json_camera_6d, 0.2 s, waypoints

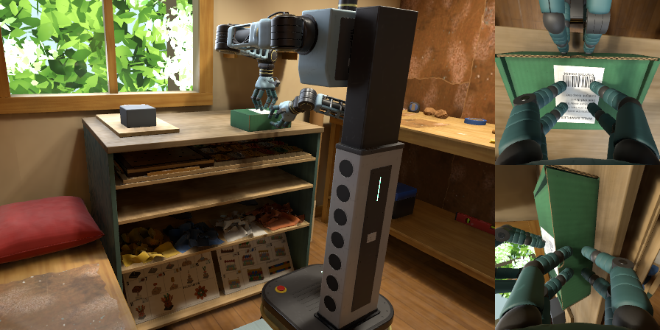R 119 -197 1607, -50 25 83, 25 96 -14, 11, tips 19 -14 131, 19 14 131, -19 13 131, -19 -14 131. L 74 -260 1655, -5 95 32, -83 14 -55, 32, tips 19 25 131, 19 -23 131, -19 -23 131, -19 23 131. Base. Camera 1180, 4 -96 -29
{"right": {"position": [0.119, -0.197, 1.607], "rotation": [0.828, -0.133, 0.545, 0.245, 0.960, -0.137], "gripper": 0.011, "thumb": [0.019, -0.014, 0.131], "index": [0.019, 0.014, 0.131], "middle": [-0.019, 0.013, 0.131], "ring": [-0.019, -0.014, 0.131]}, "left": {"position": [0.074, -0.260, 1.655], "rotation": [0.562, 0.292, -0.774, -0.825, 0.138, -0.547], "gripper": 0.032, "thumb": [0.019, 0.025, 0.131], "index": [0.019, -0.023, 0.131], "middle": [-0.019, -0.023, 0.131], "ring": [-0.019, 0.023, 0.131]}, "base": [0.000, 0.000, 0.000]}

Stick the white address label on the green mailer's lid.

{"right": {"position": [0.119, -0.197, 1.607], "rotation": [0.828, -0.133, 0.545, 0.245, 0.960, -0.138], "gripper": 0.012, "thumb": [0.019, -0.013, 0.131], "index": [0.019, 0.014, 0.131], "middle": [-0.019, 0.014, 0.131], "ring": [-0.019, -0.014, 0.131]}, "left": {"position": [0.064, -0.266, 1.668], "rotation": [0.563, 0.292, -0.773, -0.825, 0.138, -0.548], "gripper": 0.026, "thumb": [0.019, 0.021, 0.131], "index": [0.019, -0.021, 0.131], "middle": [-0.019, -0.022, 0.131], "ring": [-0.019, 0.021, 0.131]}, "base": [0.000, 0.000, 0.000]}
